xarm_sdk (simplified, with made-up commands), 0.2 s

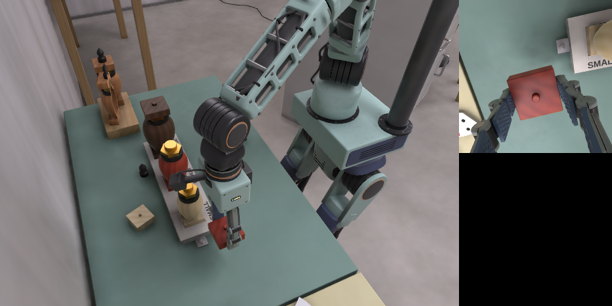R 476 257 1034, -1 0 -100, 6 -100 0, 58. Base. Camera 633 652 1673, -28 -65 -70, -92 40 0
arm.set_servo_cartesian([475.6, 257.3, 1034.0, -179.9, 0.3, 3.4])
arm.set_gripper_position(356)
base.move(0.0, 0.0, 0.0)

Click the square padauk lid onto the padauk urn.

arm.set_servo_cartesian([481.1, 216.8, 1069.0, -180.1, 0.7, 2.7])
arm.set_gripper_position(289)
